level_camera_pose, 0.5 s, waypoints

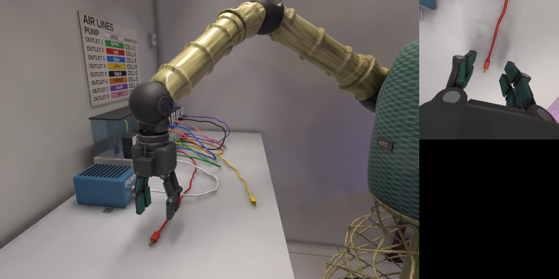R -116 298 470, 0 100 1, 97 0 -25, 60. Base. Camera 379, 0 29 96, 100 -1 0
R471575367500600501597500475060 B500500500

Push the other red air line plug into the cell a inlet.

R471580368499600500597501475027
